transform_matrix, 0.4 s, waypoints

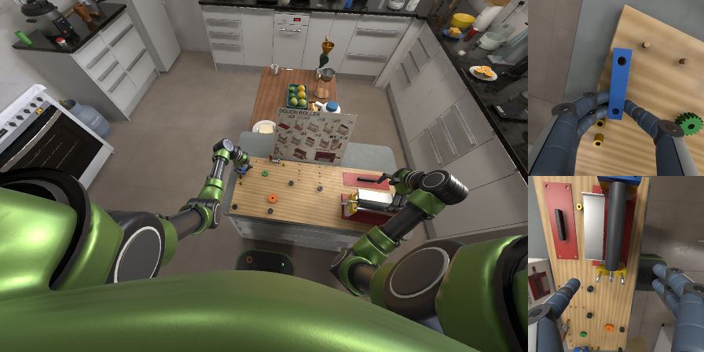R 427 -437 1163, 0 0 -100, -99 -14 0, 101, tips 0 -60 145, 12 59 146, -12 59 146. L 590 195 932, 0 0 -100, 26 -97 0, 15, tips 0 16 145, 12 -15 147, -12 -16 147. Base. Head 8 62. Camera 98 8 1825, 46 6 -88, 13 -99 0
right matrix: 0.141 -0.990 -0.002 0.427 -0.990 -0.141 0.001 -0.437 -0.001 0.002 -1.000 1.163; gripper: 0.101; thumb: 0.000 -0.060 0.145; index: 0.012 0.059 0.146; middle: -0.012 0.059 0.146
left matrix: 0.966 0.259 0.002 0.590 0.259 -0.966 -0.001 0.195 0.002 0.002 -1.000 0.932; gripper: 0.015; thumb: 0.000 0.016 0.145; index: 0.012 -0.015 0.147; middle: -0.012 -0.016 0.147
base: 0.000 0.000 0.000
head: 0.133 1.081

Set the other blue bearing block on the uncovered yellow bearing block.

right matrix: 0.141 -0.990 -0.002 0.427 -0.990 -0.141 0.000 -0.437 -0.001 0.002 -1.000 1.164; gripper: 0.102; index: 0.012 0.058 0.146
left matrix: 0.965 0.261 0.006 0.548 0.261 -0.965 -0.004 0.195 0.004 0.005 -1.000 0.976; gripper: 0.000; thumb: 0.000 0.006 0.141; index: 0.012 -0.006 0.144; middle: -0.012 -0.007 0.144
head: 0.137 1.081
